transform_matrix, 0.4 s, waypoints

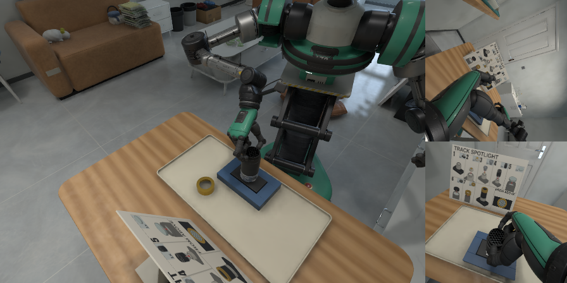R 545 -95 148, 16 44 -88, 94 -35 0, 28, tips 16 18 106, 16 77 107, 6 45 63, -10 42 56, -22 42 51. L 495 239 334, 12 -98 17, -95 -6 32, 96, tips 15 12 123, 21 -106 124, 4 -106 125, -13 -107 122, -28 -104 102. Base. Camera 991 11 667, -62 -33 -71, -44 90 -3
right matrix: 0.305 0.939 0.162 0.545 0.829 -0.345 0.439 -0.095 0.468 0.001 -0.884 0.148; gripper: 0.028; thumb: 0.016 0.018 0.106; index: 0.016 0.077 0.107; middle: 0.006 0.045 0.063; ring: -0.010 0.042 0.056; little: -0.022 0.042 0.051
left matrix: 0.301 -0.946 0.119 0.495 0.201 -0.059 -0.978 0.239 0.932 0.318 0.172 0.334; gripper: 0.096; thumb: 0.015 0.012 0.123; index: 0.021 -0.106 0.124; middle: 0.004 -0.106 0.125; ring: -0.013 -0.107 0.122; little: -0.028 -0.104 0.102
base: 0.000 0.000 0.000

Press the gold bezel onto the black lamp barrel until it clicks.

right matrix: 0.306 0.938 0.162 0.552 0.830 -0.346 0.437 -0.122 0.466 0.000 -0.885 0.178; gripper: 0.044; thumb: 0.015 0.006 0.122; index: 0.016 0.091 0.125; middle: 0.006 0.043 0.070; ring: -0.010 0.041 0.060; little: -0.022 0.041 0.054
